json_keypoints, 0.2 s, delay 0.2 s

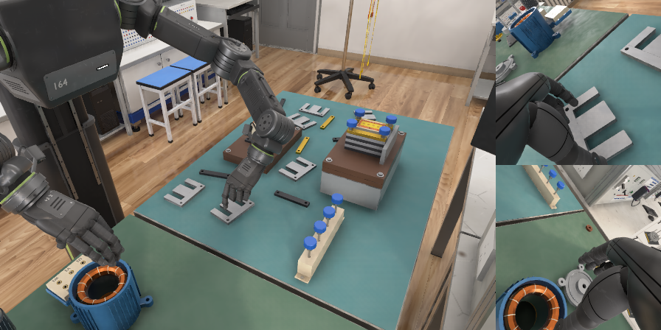R 452 -290 183, 0 0 -100, 93 37 0, 81, tips 13 -10 103, 18 89 104, 3 90 105, -11 90 102, -24 88 86. L 492 72 34, -16 3 -99, 20 98 0, 46, tips 13 1 104, 13 -79 105, 5 -36 63, -8 -34 56, -18 -33 50. Base. Camera 886 -479 617, -44 68 -58, 85 53 -3
{"right": {"points": [452.2, -290.1, 303.1, 405.4, -308.7, 183.1, 498.7, -271.2, 183.1], "thumb": [12.5, -10.4, 103.3], "index": [17.7, 89.0, 104.3], "middle": [3.3, 89.6, 105.3], "ring": [-10.5, 89.9, 102.2], "little": [-23.7, 87.9, 85.8]}, "left": {"points": [510.8, 68.4, 152.0, 498.3, 104.6, 33.5, 485.4, 39.6, 33.5], "thumb": [12.7, 0.9, 104.4], "index": [12.5, -79.5, 105.1], "middle": [5.1, -36.5, 62.7], "ring": [-8.1, -33.7, 55.7], "little": [-18.1, -32.9, 50.2]}, "base": [0.0, 0.0, 0.000]}

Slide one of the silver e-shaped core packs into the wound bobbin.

{"right": {"points": [452.3, -290.2, 303.0, 405.5, -308.8, 183.1, 498.8, -271.3, 183.0]}, "left": {"points": [511.1, 68.7, 136.4, 498.6, 104.8, 18.0, 485.8, 40.1, 18.0], "thumb": [12.7, 0.7, 104.1], "index": [12.6, -79.5, 105.0], "middle": [5.1, -36.5, 62.8], "ring": [-8.1, -34.5, 55.3], "little": [-17.8, -32.4, 49.5]}, "base": [-0.1, 0.0, 0.000]}
